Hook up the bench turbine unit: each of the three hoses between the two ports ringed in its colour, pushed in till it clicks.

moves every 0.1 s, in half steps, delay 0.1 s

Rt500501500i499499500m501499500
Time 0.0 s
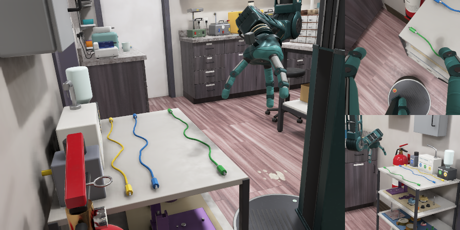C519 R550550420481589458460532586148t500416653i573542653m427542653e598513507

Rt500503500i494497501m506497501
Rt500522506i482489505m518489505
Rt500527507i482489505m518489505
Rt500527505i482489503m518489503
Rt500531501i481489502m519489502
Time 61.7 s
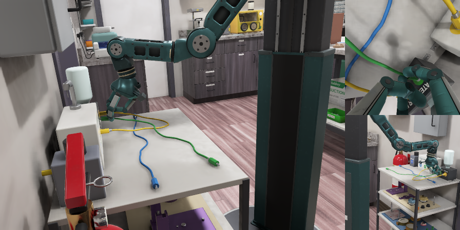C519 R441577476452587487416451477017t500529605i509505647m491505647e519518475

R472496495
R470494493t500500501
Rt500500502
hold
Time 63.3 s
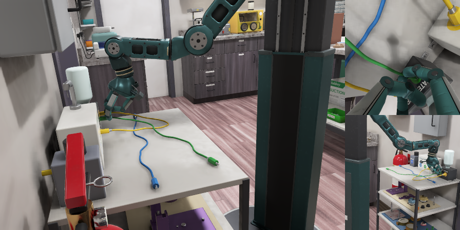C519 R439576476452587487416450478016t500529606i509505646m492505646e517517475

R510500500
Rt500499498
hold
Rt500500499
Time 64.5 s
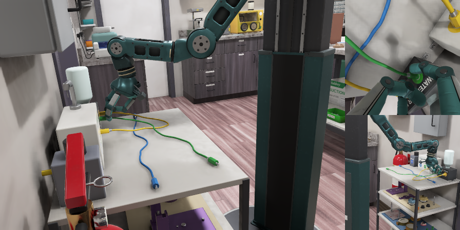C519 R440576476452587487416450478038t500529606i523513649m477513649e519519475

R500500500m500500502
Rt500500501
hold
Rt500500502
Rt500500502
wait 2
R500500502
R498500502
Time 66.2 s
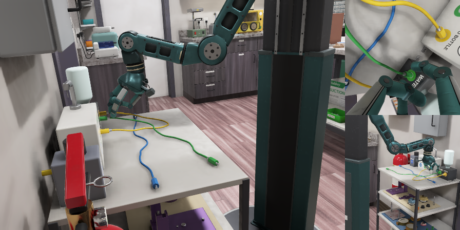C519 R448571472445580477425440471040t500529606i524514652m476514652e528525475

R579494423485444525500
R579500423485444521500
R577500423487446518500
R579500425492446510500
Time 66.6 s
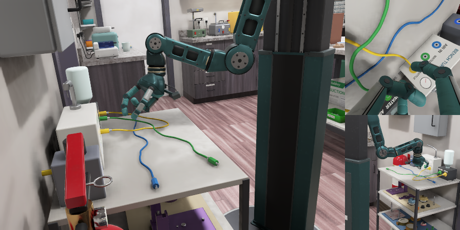C519 R464569455448567447452426454040t500529606i524514652m476514652e548533473

R579500425498446504500
R579500425500448500500
R579500425500448500500
R579502425500448500500
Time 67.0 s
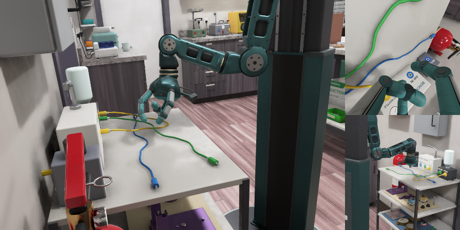C519 R482569439469564430475424441040t500529606i524514652m476514652e558535471

R579502425504448500500
R579502425508452500500
R579506425510454500500
R579508425510456500500
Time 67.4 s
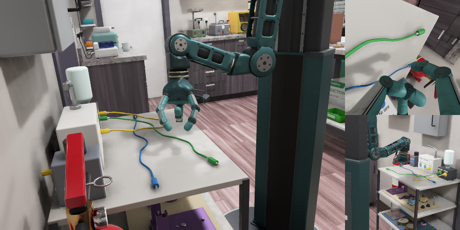C519 R499570423496568426498426432040t500529606i524514652m476514652e563536469

R577510427512458500500
R564518438516460501500
R544526452520466503500
R521526471522476505500
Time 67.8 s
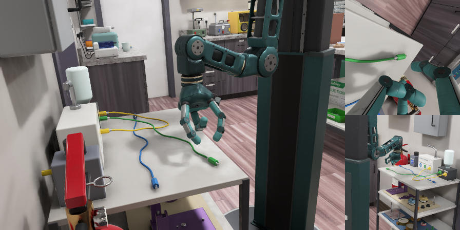C519 R515573409516575436520434428040t500529606i524514652m476514652e564536467

R505522486522484505500
R498512496514492505500
hold
hold
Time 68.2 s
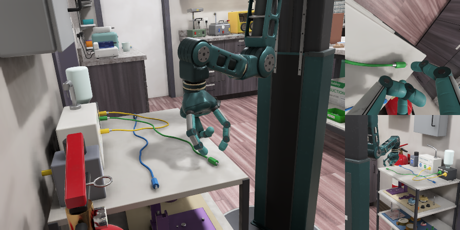C519 R516577407520583448530444422040t500529606i524514652m476514652e560535463

hold
R500514502504502500500
R500528504508502500500
R500534502508502502500
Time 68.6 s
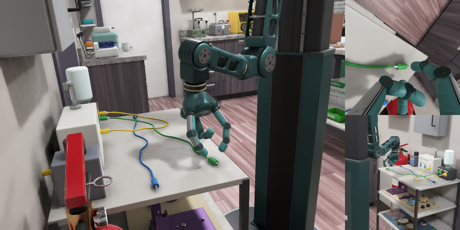C519 R516579407519584449529446421040t500529606i524514652m476514652e561535463

R500530502508502502500
R502518502506502502500
hold
R500500502
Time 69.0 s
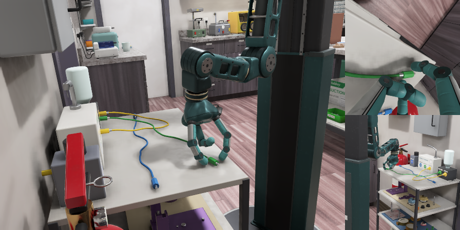C519 R516584408517587453529450418040t500529606i524514652m476514652e561535463

hold
Ri492495500m509495500
Ri487493496m512493497
Ri484491492m516491492
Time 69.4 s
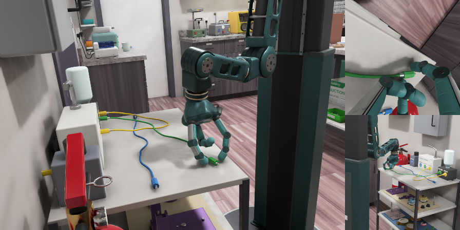C519 R516584408517587453529450418034t500529606i520512653m480512652e561535463

Ri484491491m516491491
Ri485491490m515491490
Rm515492490
hold
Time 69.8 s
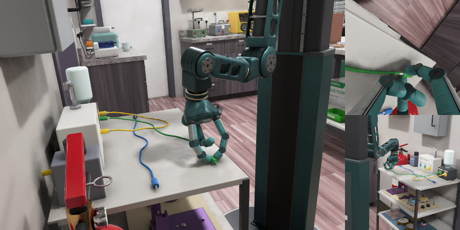C519 R516584408517587453529450418022t500529606i513507649m488507648e561535463

Rt500500499
Rt500500498i485491490
hold
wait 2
R500486504496508500500
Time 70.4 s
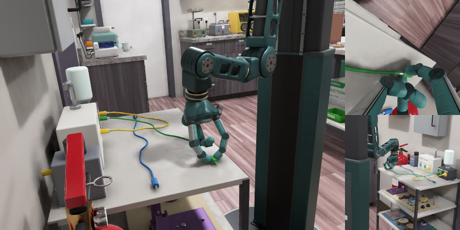C519 R516584408517587453529450418022t500529604i513507649m488507648e561535463

R502470512490516500500
R501468526486530499500
R499474536482544499500
R497480540480552499500
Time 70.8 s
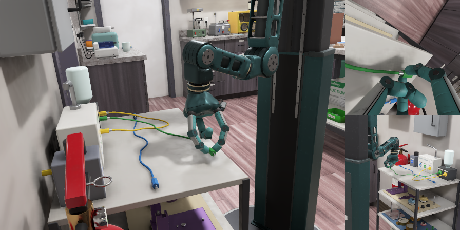C519 R516579411509583445516444419022t500529604i513507649m488507648e564536466

R495484538482552501500
R487486536484554501500
R479488535486554499500
R469490535490554500500
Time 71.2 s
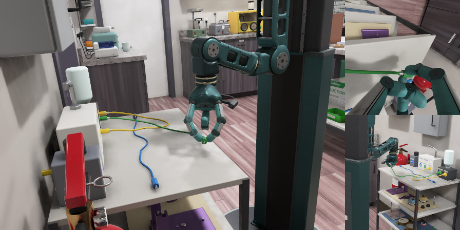C519 R513575419484575435485434427022t500529604i513507649m488507648e575536474

R459492533492554500500
R447494528496554498500
R433496528498556498500
R421498525502556498500
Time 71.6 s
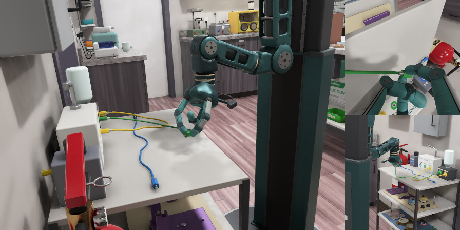C519 R503573426461572443458431441022t500529604i513507649m488507648e578536474

R415500523504556496500
R413502519504552494500
R411504515504548494500
R416508511506540492500
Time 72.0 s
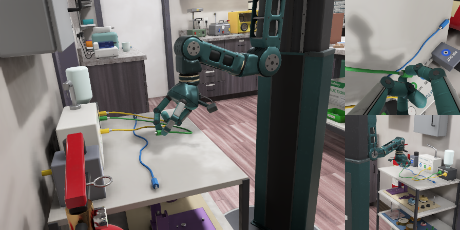C519 R485574431444575464436433461022t500529604i513507649m488507648e567536470

R420510505506534490500
R424514501506526488500
R426516497504520488500
R436516494505516484500
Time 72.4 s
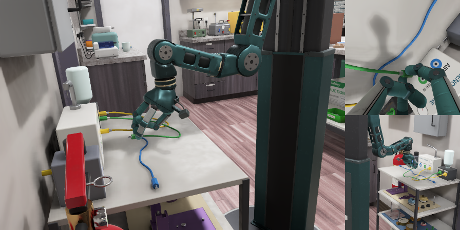C519 R468577432443580480424440474022t500529604i513507649m488507648e550533463

R450512494507512482500
R474506497504506488500
R492502500
hold
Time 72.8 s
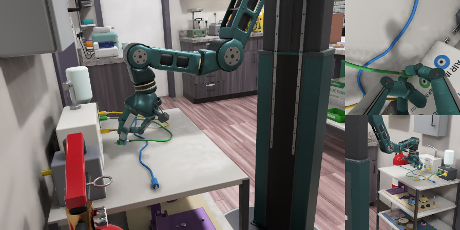C519 R459579431450586487417449478022t500529604i513507649m488507648e535527458

R502496500500498500500
hold
hold
R484492499500504504500
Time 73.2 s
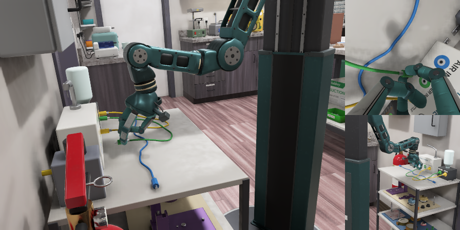C519 R459579431450586486417449478022t500529604i513507649m488507648e535527458

R472484501498506506500
R470482501
R474486501500502500500
R476490497502502498500
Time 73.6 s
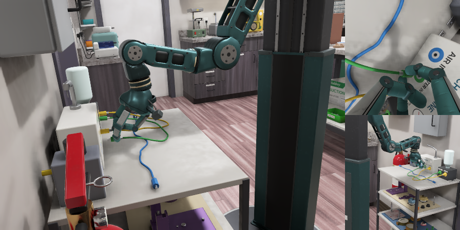C519 R454576432448584487418446480022t500529604i513507649m488507648e532526458

R480496495502502494500
R482498495
R484498495500500494500
R484498495502500494500
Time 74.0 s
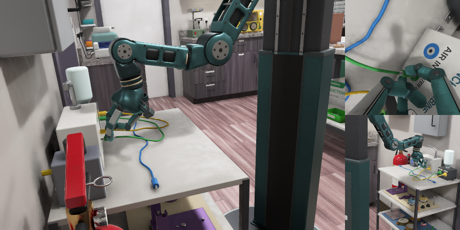C519 R450575431451586489416449480022t500529604i513507649m488507648e526522456

R482498495502500494500
hold
R488498498
hold
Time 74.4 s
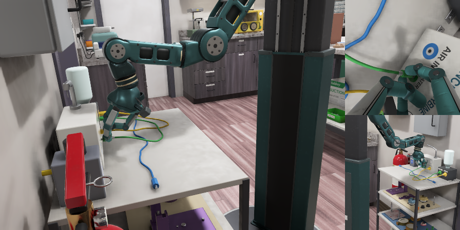C519 R449575430454588490414453480022t500529604i513507648m488507648e522519454

hold
Rt500500502i502501498m498501498
Ri507504499m493504499
Rt500500499i507504499m493504499
Ri510506501m491505501
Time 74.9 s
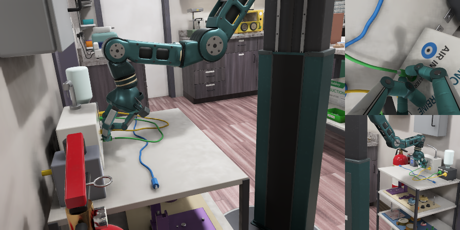C519 R448575430454588489414452480024t500529606i514508647m487508646e522519454

Ri505503503m494504504
Ri502501504m497502504
Ri497498502
Rt500500501i495497502
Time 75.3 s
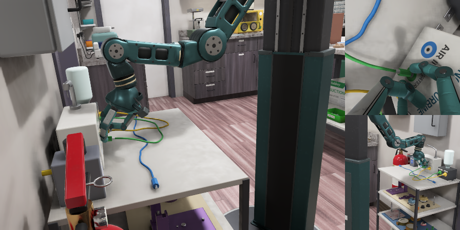C519 R448575430454588489414452480037t500529604i521512649m478513649e522519454

Ri499499502m501499501
Rt500500502i501501502m501499502
Rt500500502
hold
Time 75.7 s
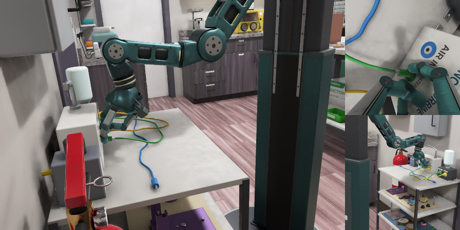C519 R448575430454588489414453480034t500529605i519511652m479512651e522519454

R502500500
R510504502498498504500
R520508507498496506500
R526512509500496504500
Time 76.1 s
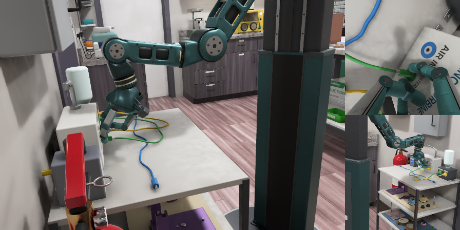C519 R448575430453587489415452480034t500529607i520511652m479512652e523520455

R524508507500496502500
R514506503500496500500
hold
R498500500
